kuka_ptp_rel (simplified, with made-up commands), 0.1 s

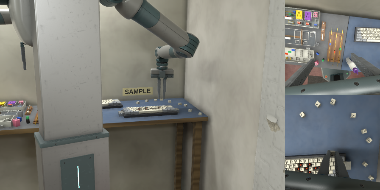R joints -9 58 3 85 59 -81 20, 396 -670 874, 0 0 -100, -45 -89 0, 16. L joints 77 14 -87 96 77 -91 81, 568 -18 1073, 0 0 -100, 0 -100 0, 128. Torso joints 916. Base. Camera -1197 268 1334, 87 -44 -24, -45 -89 0

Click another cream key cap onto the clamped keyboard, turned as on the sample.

R: PTP_REL {A1 -1.33, A2 -2.09, A3 2.89, A4 1.85, A5 -1.91, A6 -1.80, A7 11.09}
R: GRIP(9.7)
